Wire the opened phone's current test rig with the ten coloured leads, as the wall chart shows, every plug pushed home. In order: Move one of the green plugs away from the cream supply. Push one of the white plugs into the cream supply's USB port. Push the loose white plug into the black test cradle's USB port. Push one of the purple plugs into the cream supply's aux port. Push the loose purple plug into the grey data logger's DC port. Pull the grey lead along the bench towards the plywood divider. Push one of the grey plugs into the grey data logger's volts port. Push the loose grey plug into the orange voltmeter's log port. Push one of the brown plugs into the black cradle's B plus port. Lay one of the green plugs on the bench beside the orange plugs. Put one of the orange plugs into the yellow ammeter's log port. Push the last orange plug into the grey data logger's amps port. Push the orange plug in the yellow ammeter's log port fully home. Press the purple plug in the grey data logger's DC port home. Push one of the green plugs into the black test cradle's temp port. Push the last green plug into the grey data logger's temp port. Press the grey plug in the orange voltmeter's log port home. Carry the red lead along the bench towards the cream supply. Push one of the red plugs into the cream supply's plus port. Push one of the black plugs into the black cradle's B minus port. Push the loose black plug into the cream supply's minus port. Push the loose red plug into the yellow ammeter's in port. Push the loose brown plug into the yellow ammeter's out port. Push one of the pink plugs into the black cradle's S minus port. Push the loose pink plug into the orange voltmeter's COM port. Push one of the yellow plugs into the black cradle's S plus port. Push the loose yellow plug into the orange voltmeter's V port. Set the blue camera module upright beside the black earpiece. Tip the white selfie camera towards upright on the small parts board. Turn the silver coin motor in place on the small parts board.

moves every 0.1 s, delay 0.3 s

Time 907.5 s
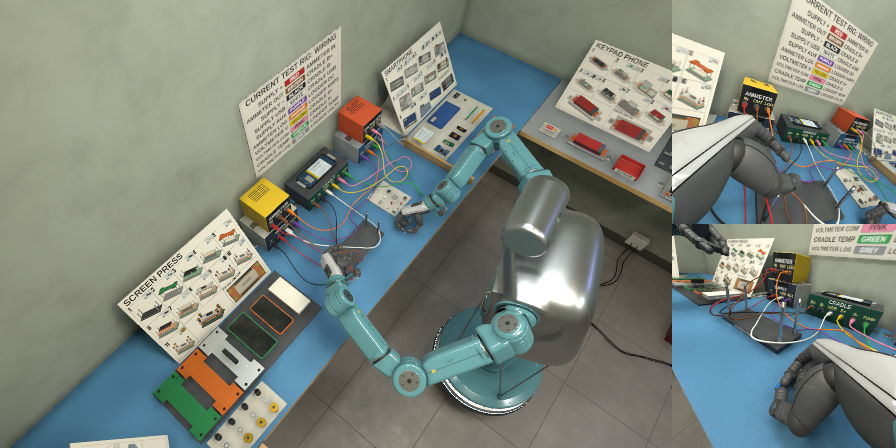C558 R568868466480581445406500535000t518536605i519555608m507543568e652807530 L510827425551547572581500442011t515472625i515434625m506457574e553828325

R500501500489499503500i500499500e512515501
R500501500490499503500t499503501i500498500m500500507
R500501500492499503500t499503501i500498501
R500499500493499503500t499504501e506510499
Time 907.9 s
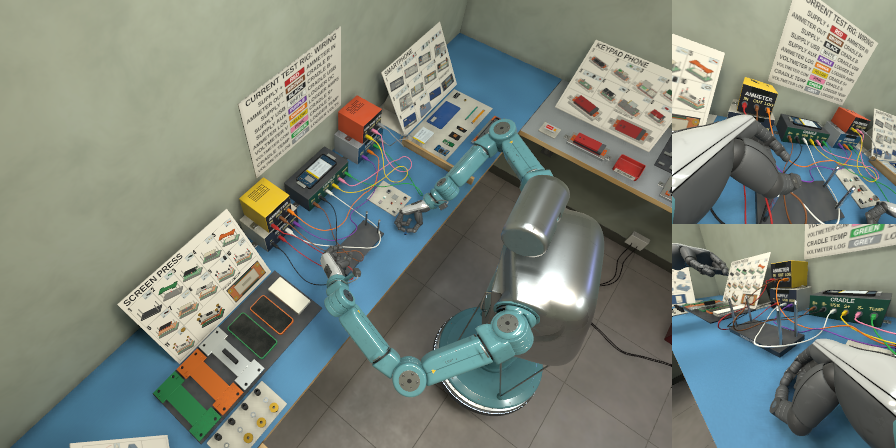C558 R568867465478570432405500531000t518538605i519553607m507543568e657811531 L510828425551547572581500442011t515472625i515434625m506457574e553828325

Rt500499500i500499500
Rt501502498i501497498m500500499
Rt501502498m500500497
Rt501504498i501496498
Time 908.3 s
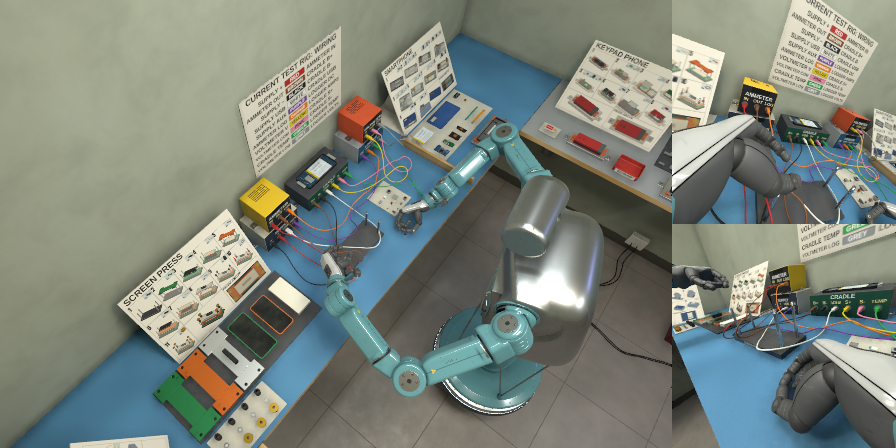C558 R568867465476562425405500530000t517540607i519553609m507543574e660815531 L510828425551547572581500442011t515472625i515434625m506457574e553828325

R500500500t500502499i500498499
R500498500502500499500t500500499i500501500
R500496500505500498500t500494502i499507500m500500501
R500494499508501497500t500490501i498512500m500500502
R500494499511501497500t500490501i498511500m499500503
